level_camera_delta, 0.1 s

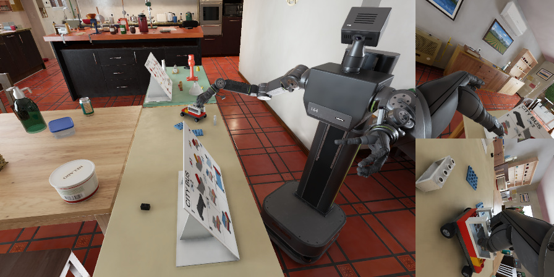R -61 593 1272, -53 81 25, -51 -7 -85, 0, tips 12 34 104, 20 43 104, 5 42 105, -9 36 47, -18 35 42. L 360 330 428, -97 23 -4, -4 -1 100, 81, tips 13 10 103, 18 -89 104, 3 -89 105, -11 -90 102, -24 -88 86. Base. Camera 1425, 0 55 83, 100 1 0

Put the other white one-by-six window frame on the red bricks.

R501511501500500499500t504528485i498492496m498485490r500500500l500500500 L499500500500500500500 B500500500
